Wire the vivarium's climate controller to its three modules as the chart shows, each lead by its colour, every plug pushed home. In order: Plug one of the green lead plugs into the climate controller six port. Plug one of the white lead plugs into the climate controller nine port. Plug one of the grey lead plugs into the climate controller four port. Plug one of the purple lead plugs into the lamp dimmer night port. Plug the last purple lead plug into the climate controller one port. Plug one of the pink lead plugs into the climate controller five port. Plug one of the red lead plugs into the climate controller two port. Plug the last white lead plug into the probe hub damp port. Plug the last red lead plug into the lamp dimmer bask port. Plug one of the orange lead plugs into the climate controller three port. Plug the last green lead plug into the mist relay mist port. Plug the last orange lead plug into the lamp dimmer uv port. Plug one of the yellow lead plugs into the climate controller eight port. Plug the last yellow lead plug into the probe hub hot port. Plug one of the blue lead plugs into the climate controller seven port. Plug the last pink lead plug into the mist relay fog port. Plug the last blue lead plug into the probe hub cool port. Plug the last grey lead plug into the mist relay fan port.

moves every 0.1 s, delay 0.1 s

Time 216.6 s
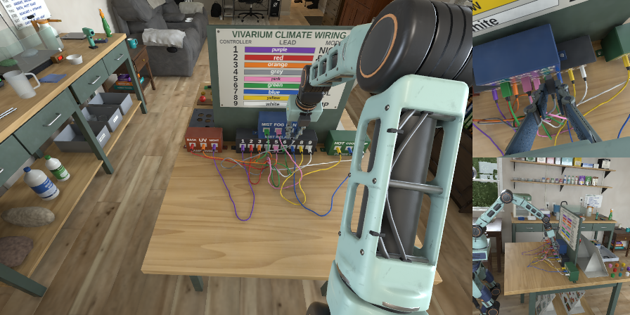C544 R549629416501593538600500497017e546522312

R500500505
R500500505
R500500505
R500500505
R500500507
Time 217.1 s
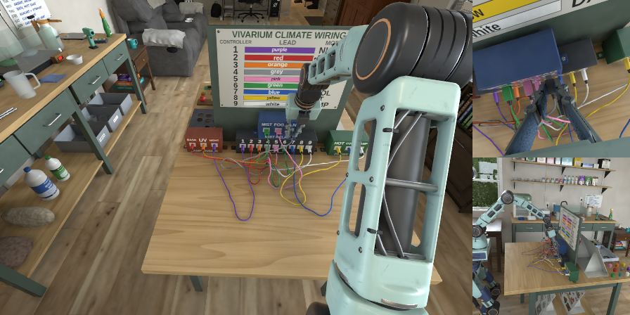C544 R549629418501593537600500497017e546523315

R500500508
R500501509
R500501510
R500501511
R500501512
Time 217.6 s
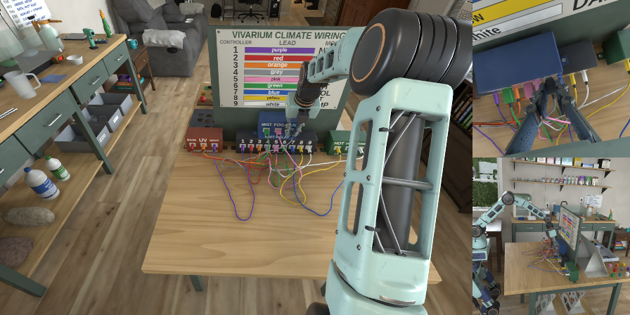C544 R549628420501593536600500497017e546525316

hold
R500501508
R500501506
R500501503
R500501501
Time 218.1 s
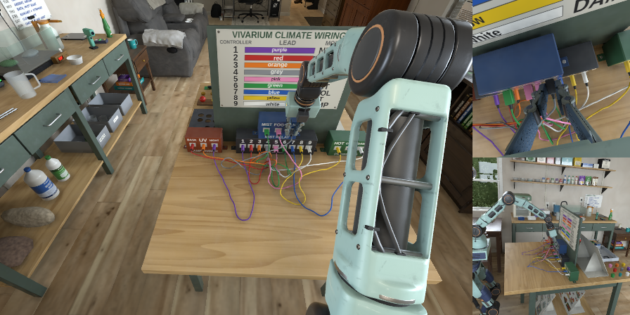C544 R549628420501593537600500497017e547525317

R500501499
hold
hold
hold
R500500499500500500510
R500500499499500500505
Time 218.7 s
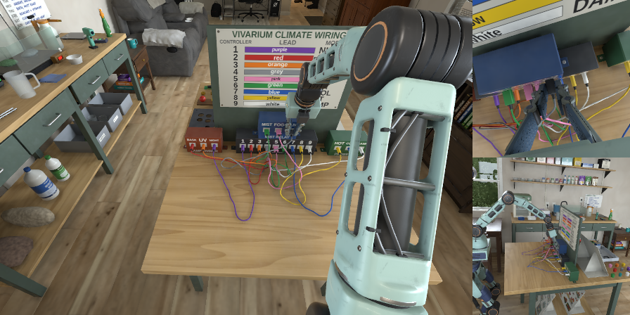C544 R549629420501593538600500497017e546524315

hold
hold
hold
hold
hold
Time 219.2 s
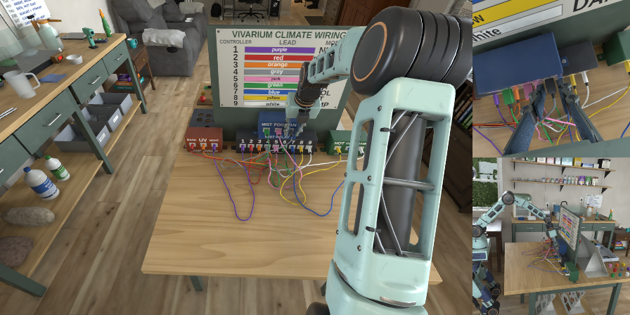C544 R549629420501593537600500497024e546524315

hold
hold
R500494497
R500484493
R500475484
R500471474500500500540
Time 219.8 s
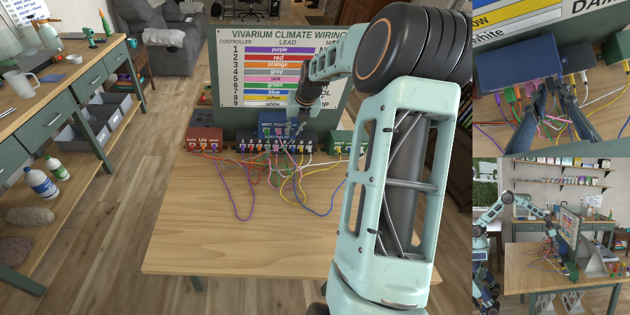C544 R549626418501593537600500497022e546522313

R501472467500500500540
R501476463500500500540
R501481464499500500540
R501484467499499500540
R501488473499499500532
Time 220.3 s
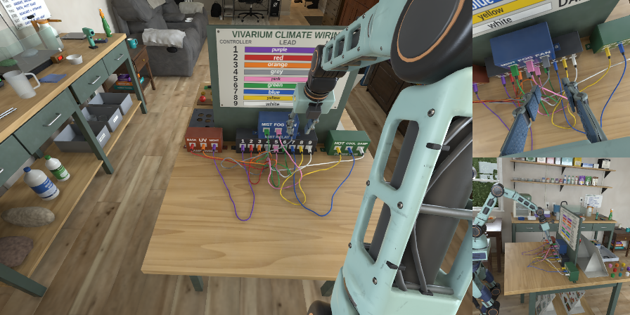C544 R550612401501592538600500497053e544510295

R502490477
R501492482
R500494486
R500496492
hold
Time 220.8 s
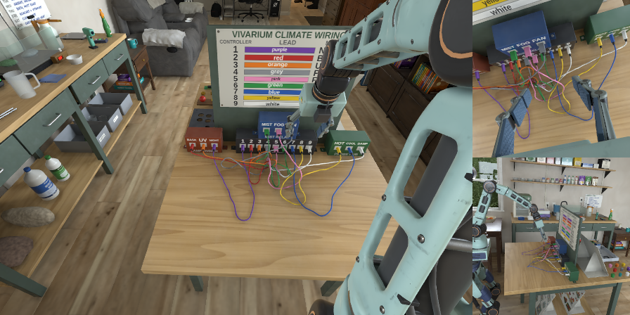C544 R550606389501593538600500498085e542505284

hold
hold
hold
hold
hold
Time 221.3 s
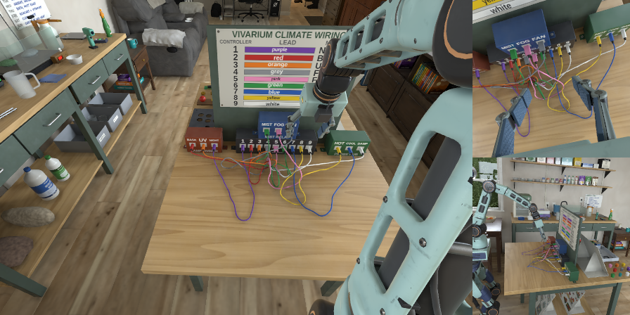C544 R551606389501593537600500498085e542505283

hold
hold
hold
hold
hold
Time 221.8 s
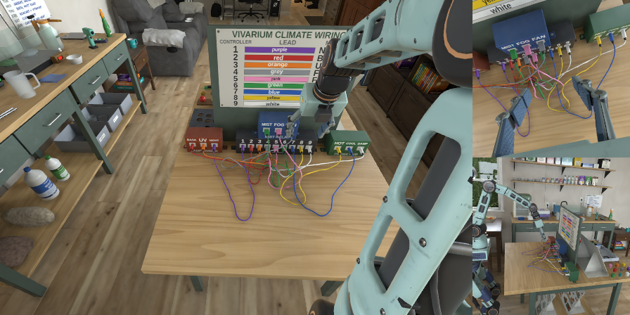C544 R551606389501593537600500498085e542505283

done
